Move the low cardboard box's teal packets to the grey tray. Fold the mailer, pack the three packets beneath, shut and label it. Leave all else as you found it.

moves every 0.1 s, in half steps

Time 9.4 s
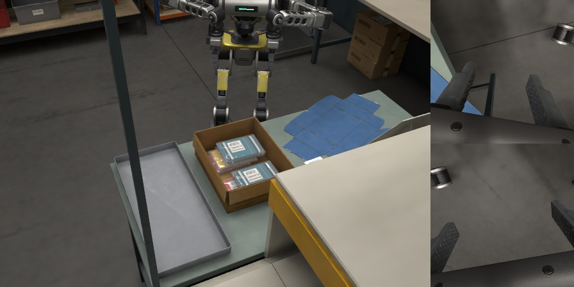C541 R496750684500600500491500400110e445697734 L558750678500600500509500600060e619714715

L497502499 B536498458
L497502499 B543498449
B549497441
B555497435
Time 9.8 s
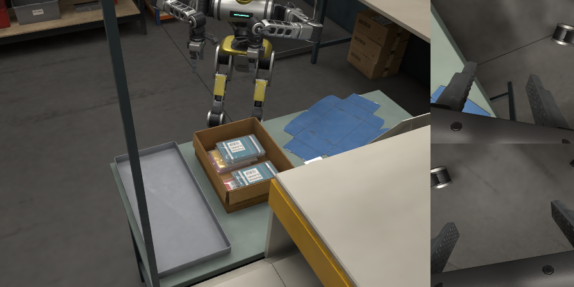C541 R473750673500600500475500403110e432697731 L534750657500600500525500597060e602714685

R498500501 L497500499 B560496430
B563496426
R498500501500502500500 B565495423
B566495422
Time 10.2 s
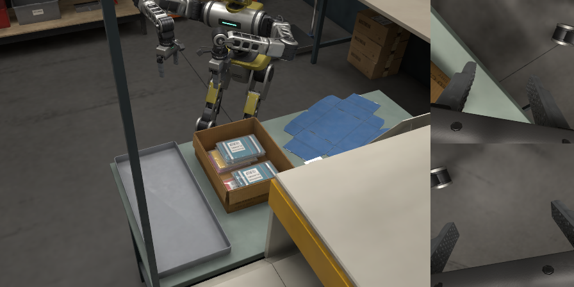C541 R440750663500600500453500412110e414697729 L495750634500600500547500588060e569714647

B566495422
B564495424
B561496428
B557497433
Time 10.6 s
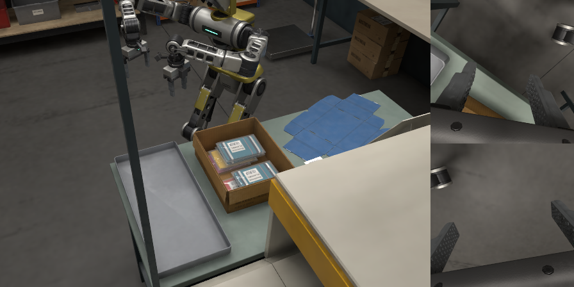C541 R406750661500600500434500425110e395697732 L453750620500600500566500575060e527714615

B552497439
B546497446
R500500500 B539498454
B531499462
